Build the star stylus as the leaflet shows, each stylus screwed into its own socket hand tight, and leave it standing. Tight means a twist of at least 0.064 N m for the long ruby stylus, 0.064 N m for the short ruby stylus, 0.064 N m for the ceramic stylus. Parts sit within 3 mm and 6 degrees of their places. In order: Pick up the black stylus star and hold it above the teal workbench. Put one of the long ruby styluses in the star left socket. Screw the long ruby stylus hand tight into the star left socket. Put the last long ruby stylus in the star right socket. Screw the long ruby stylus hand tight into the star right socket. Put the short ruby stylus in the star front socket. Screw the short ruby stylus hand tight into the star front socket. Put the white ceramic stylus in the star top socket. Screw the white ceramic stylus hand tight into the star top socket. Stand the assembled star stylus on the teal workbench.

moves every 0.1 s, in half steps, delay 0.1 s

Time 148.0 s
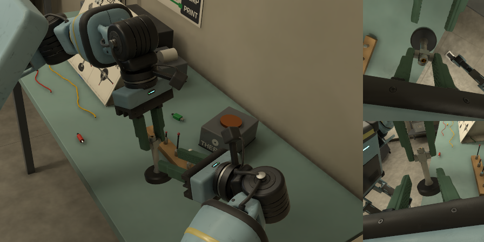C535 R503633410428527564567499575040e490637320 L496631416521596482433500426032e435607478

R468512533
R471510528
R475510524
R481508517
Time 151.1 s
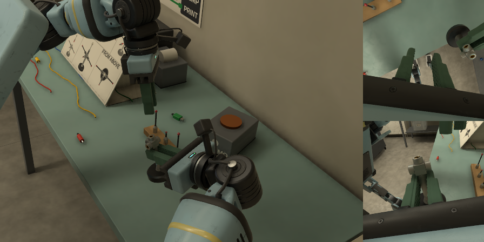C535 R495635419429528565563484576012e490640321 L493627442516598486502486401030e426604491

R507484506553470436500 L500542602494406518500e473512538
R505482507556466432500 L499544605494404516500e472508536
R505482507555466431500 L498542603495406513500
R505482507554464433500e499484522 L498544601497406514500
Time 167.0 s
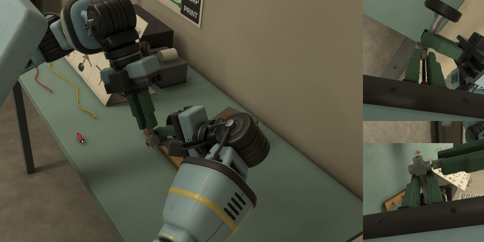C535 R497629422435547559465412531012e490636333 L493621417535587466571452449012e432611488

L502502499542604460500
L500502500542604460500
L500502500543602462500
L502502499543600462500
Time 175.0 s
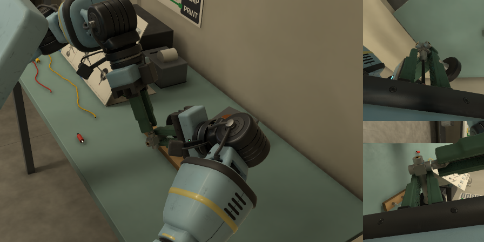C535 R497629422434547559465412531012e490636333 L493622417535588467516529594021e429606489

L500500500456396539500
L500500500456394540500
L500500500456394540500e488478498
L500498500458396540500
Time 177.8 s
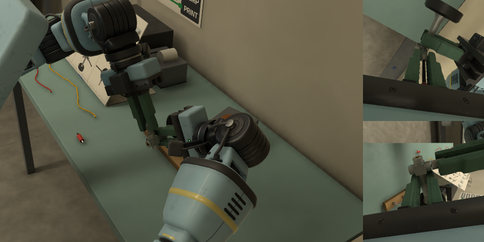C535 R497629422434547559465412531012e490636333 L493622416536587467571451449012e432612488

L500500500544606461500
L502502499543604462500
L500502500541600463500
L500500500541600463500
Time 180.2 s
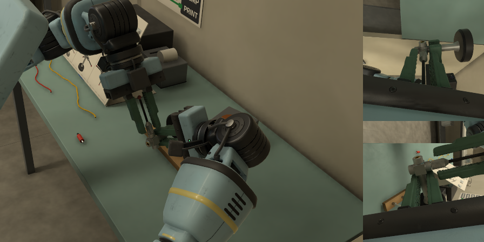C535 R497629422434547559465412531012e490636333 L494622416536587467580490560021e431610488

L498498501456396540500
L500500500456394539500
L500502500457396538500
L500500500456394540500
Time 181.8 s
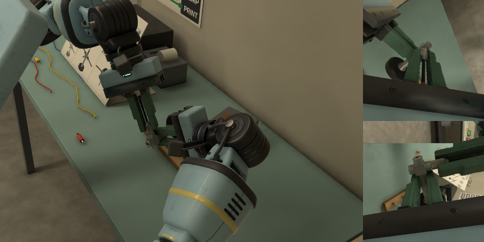C535 R497629422434547559465412531012e490636333 L494622416535588467411542516012e425600489

L500500500544604460500
L499500498544604460500
L499500498543604462500
L500502500544606461500
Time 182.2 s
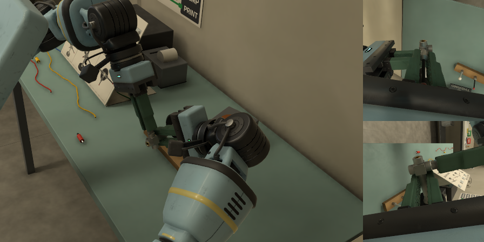C535 R497629422434547559465412531012e490636333 L494622416536587467466545582012e428604489

L500502500544606460500
L500500500542604460500e506510499
L498500501543604462500
L498500501544606461500
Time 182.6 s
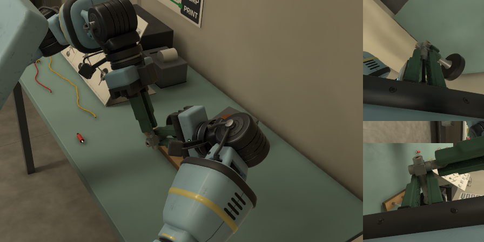C535 R497629422434547559465412531012e490636333 L494622416536587466547514587012e430607489

L500502500544606460500
L500500500544604460500
L500500500544604461500
L500500500544606461500
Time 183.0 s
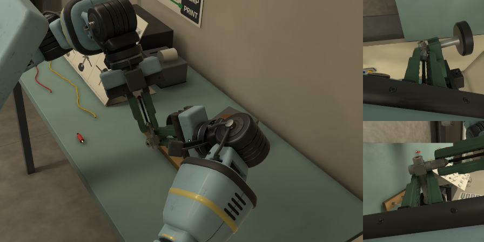C535 R497629422435547559465412531012e490636333 L494622416536587467592472527013e431610488

L500500500544606460500
L500500500542606460500
L499500498544606461500
L499500498544604461500e503502497
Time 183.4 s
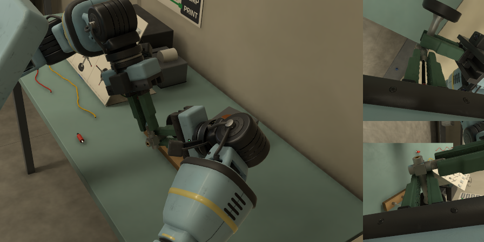C535 R497629422435547559465412531012e490636333 L494622417535587466568451445013e433613488

L499500498541600463500
L500500500541602463500
L500500500541600463500
L500500500540600461500
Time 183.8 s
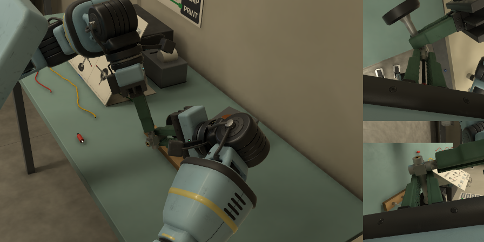C535 R497629422435547559465412532012e490636333 L494622416535588467496466406013e433614487

L500500500542602460500
L500500500524556479515
L500500500489472511508
L500500500466416532500
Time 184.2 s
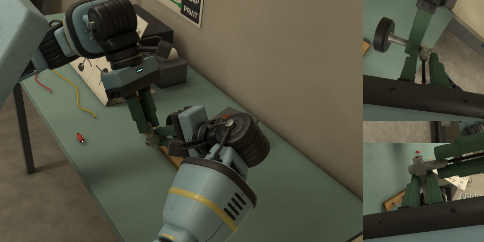C535 R497629422434547559465412531012e490636333 L494622416535588467446490416026e434615487

L500500500457396538500e492488506
L500500500457396538500
L498498501456396539500
L500500500465420530479
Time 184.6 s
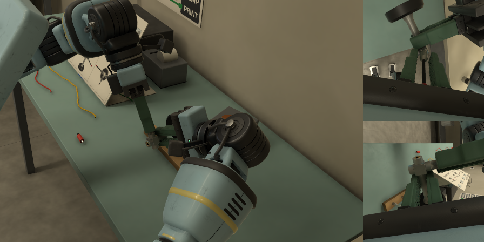C535 R497629422434547559465412531012e490636333 L494622416535587467523458413021e433613487

L500500500483460516500
hold
hold
L500500500511524491500
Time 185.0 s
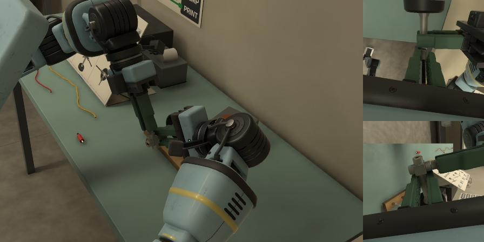C535 R497629422434547559465412531012e490636333 L494622416535587466550452428012e433613487

L500500500527564476500
L499502498539594464500
L499502498542604460500
L500500500544606461500
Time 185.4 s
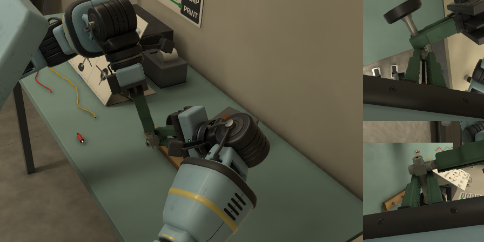C535 R497629422435547559465412531012e490636333 L493622416536587467499465406012e433614487

L500500500544604461500
L500500500534582468500
L500500500517542484500
hold
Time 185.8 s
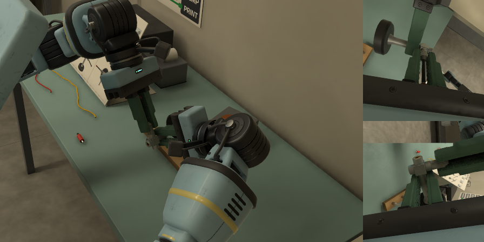C535 R497629422435547559465412531012e490636333 L494622416536587467436497423012e434615487

hold
L499500498500500500518
hold
L500500500
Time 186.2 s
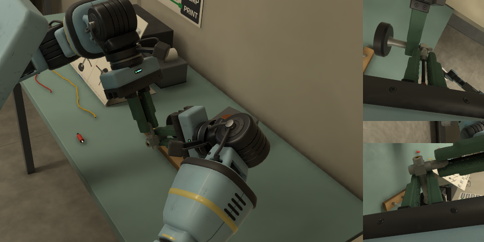C535 R497629422434547559465412531012e490636333 L493622416535587467435498424021e434616486

hold
L499498503
L493486505
L488468512
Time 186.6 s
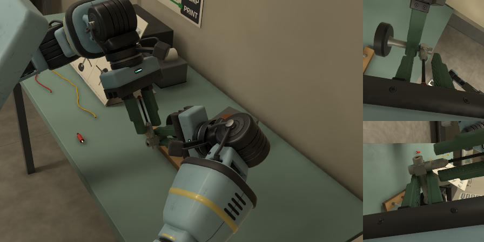C535 R497629422434547559465412531012e490636333 L493622417535587467435498424030e434616487

L479444522
L470424530498498501500
L467420536497492503500
L476432541495482509500
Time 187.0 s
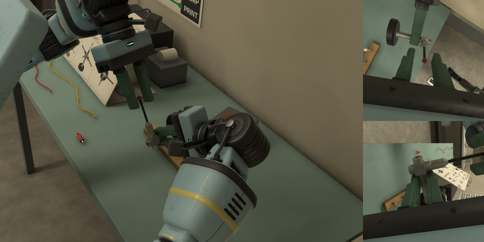C535 R497629422434547559465412531012e490636333 L488609422535587466436497424030e431610488

L497464549491460519500
R500500500498502501500 L516498558487438530500
R499500498489508509500 L528524564483420538500e492492506
R498498496476516521500 L535534567482410538500
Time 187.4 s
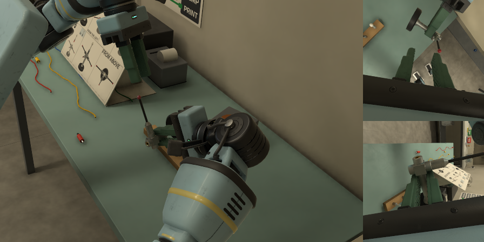C535 R497629422435547559466412533012e490636333 L489603433531591471468482407030e428604488

R495498493458530540500 L536538569483406538500
R492500492442542553500 L537538567486406534500
R493498490435548561500 L538538569488402533500
R491498489430550565500e499474472 L538538569492400532500
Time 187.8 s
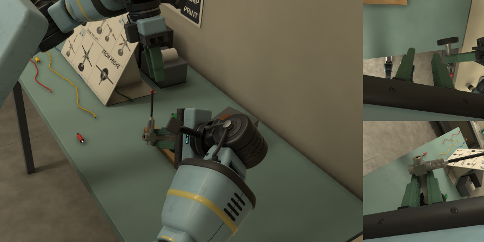C535 R496629420434547559506426567012e490634330 L497611448522595479541472414030e428604488

R491500489428552566500 L535538567495402528500e513496475
R492498491427552564500 L534540564496404526500e514500477
R492494491429552563500 L529550557498410520500
R492502491429552563500 L525574548501420517500
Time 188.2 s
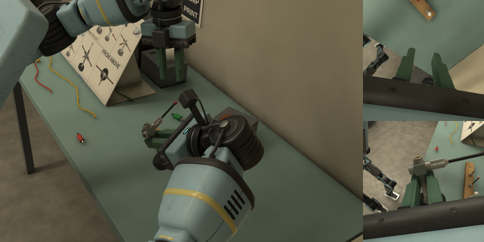C535 R494628418434548558559484579012e490628324 L504620462513598487593484466030e431604483

R493500490428552566500 L520588537502428514500
R492498491428552566500 L514598529503434512500
R492498491427552564500 L513606525502438510500
R490498491427552564500 L511604526504440509500
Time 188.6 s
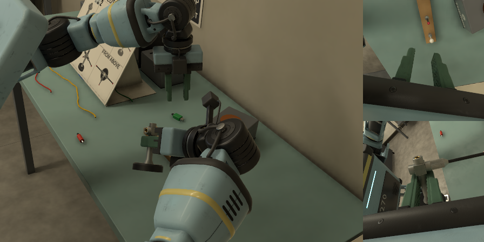C535 R492629416434548558575553541012e489623320 L509640470506600494598495518030e434612485

R492498491429552563500 L510602524504442509500
R492500491434548559500 L511594521505446507500
R494500492450536545500e492474491 L509570516504458505500
R496500495467524529500 L504546509503474503500
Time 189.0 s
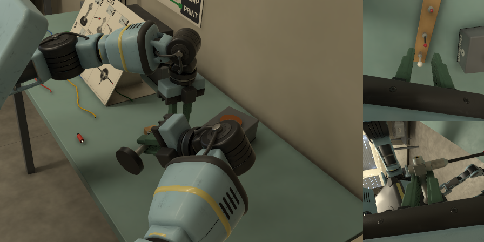C535 R490629414435548558546586480012e487618317 L511661475501600499582500557030e436623487

R498498496482512514500 L502522504503488501500
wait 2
L500500500500500500500
hold
L500508500
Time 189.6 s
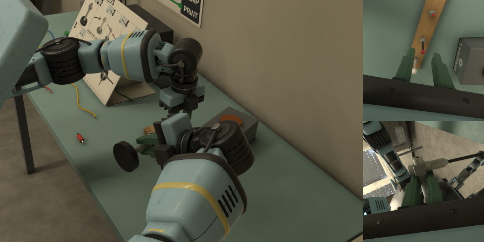C535 R490629414435549558536587467012e486615316 L512665475500600500577500564030e437625487

L499522498
L497542499
L498556501
L500562500
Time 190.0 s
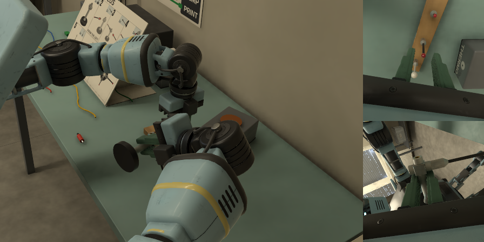C535 R490629414435549558537587468012e486615316 L511670475500600500577500564030e436628488

L500558500
L499548498
L500536500
L500522500
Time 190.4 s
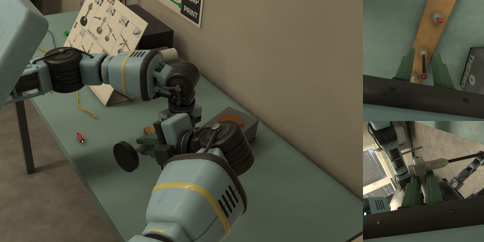C535 R490629414435549558537587468012e486615316 L511682475500600500577500564030e436634490

L500512500
hold
hold
hold
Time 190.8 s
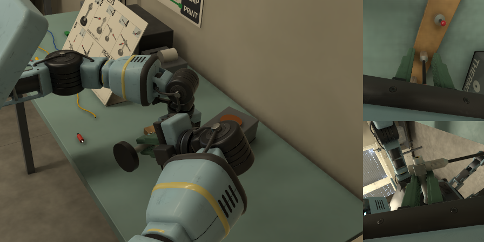C535 R490629414435549558537587468012e486615316 L511686475500600500577500564030e436636491

L500502500500500500489
L499502503500500500479
hold
hold
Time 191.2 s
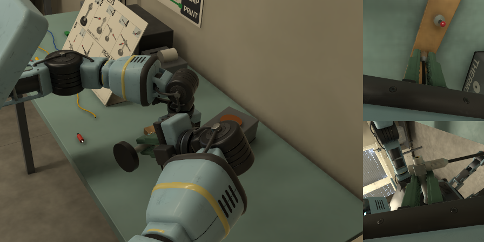C535 R490629414435549558537587468012e486615316 L511686476500600500577500564012e436636491

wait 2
L500494500
L500482500
L500456500
L499430498
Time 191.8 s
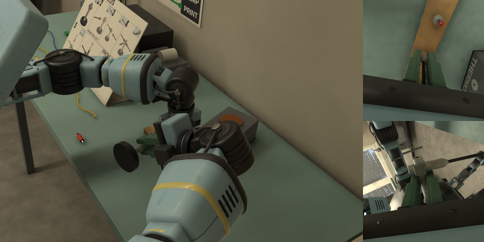C535 R490629414435549558537587468012e486615316 L511683476500600500577500564012e436635491

L500408496497494499500
L499396494497484497500
L495390489496466495500
L495388483493450494500
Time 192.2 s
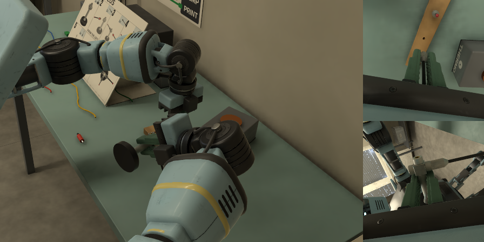C535 R490629414435549558537587468012e486615316 L511660474502600498568500573012e436624488

L493388479489440494500
L492390475486434493500
L491392473486432493500
L488400468484432494500
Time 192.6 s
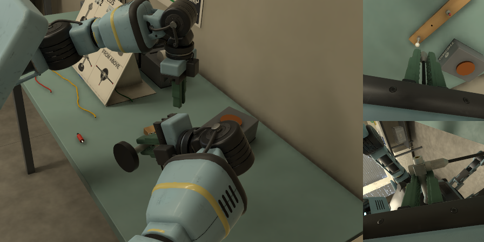C535 R490629414435549558537587468012e486615316 L509639470508599492533505594012e434615486

L481414451481426497500e481456495
L473434433478424499500e475464508
L466454421478424499500e472472521
L462466416476426499500
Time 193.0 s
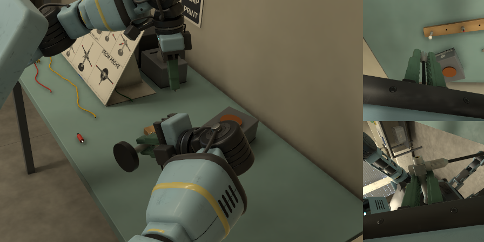C535 R490629414435549558537587468012e486615316 L505622458517598485479518596012e431605485

L460470413472426501500
L460470411468424503500
L461468408467424505500
L459466404465422509500
